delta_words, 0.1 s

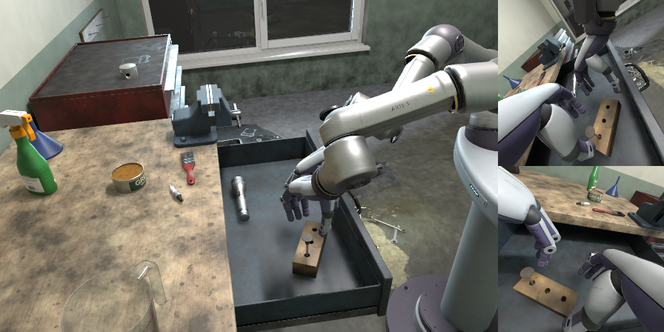R 121 634 777, 4 94 -33, -94 15 31, 85, tips 16 1 137, 27 102 138, 6 103 138, -16 103 134. L 101 592 664, 0 100 -1, 50 -1 -87, 55, tips 16 -16 136, 26 -87 138, 5 -87 137, -15 -88 134. Camera 738, -4 55 83, 100 7 0

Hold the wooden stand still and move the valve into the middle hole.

R down 13 near 4 cw 1 close 1t500500500i500500500m500501500r500500500 L left 4 down 9 cw 3 open 1t500500500i500500500m500500499r500500500
